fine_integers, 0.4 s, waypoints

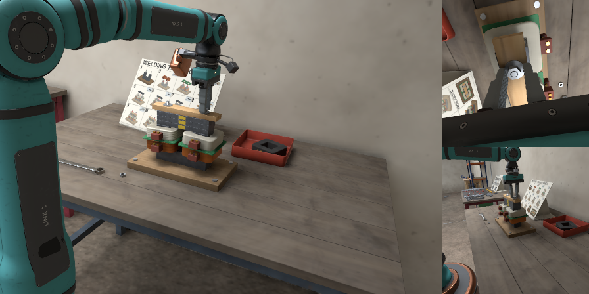R 615 5 225, 0 0 -100, -98 -20 0, 24. Camera -224 -523 520, 81 44 -39, 51 -86 8
61481,501,22493,24330,-19847,58,2370

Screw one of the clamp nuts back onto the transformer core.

61479,487,22441,28558,-13086,-29,1270
